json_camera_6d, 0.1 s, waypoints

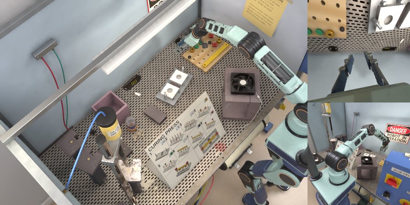R 146 -319 2042, -45 26 85, -37 81 -45, 42. Base. Camera 1746, -9 -51 -86
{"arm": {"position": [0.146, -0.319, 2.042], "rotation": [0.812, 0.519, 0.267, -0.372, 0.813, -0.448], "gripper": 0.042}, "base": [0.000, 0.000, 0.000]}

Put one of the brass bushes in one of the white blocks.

{"arm": {"position": [0.179, -0.358, 2.045], "rotation": [0.762, 0.638, 0.112, -0.563, 0.737, -0.374], "gripper": 0.036}, "base": [0.000, 0.000, 0.000]}
